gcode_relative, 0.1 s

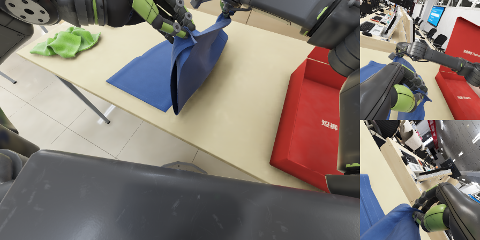R 706 -78 138, 40 -25 -88, 92 14 38, 0, tips 19 44 123, 25 59 126, 4 58 125, -13 53 122, -27 54 109. L 352 41 268, -15 -85 -51, -97 22 -8, 0, tips 10 -47 121, 24 -55 125, 2 -60 127, -12 -50 122, -27 -52 109. Base. Head 9 63. Camera 85 10 427, 45 7 -89, 15 -99 0

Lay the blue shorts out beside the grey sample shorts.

T1 G91 G1 X0.4 Y3.6 Z-0.9
T2 G91 G1 X1.5 Y7.2 Z-0.8 A-0.4 B0.4 C-0.5 S0.0
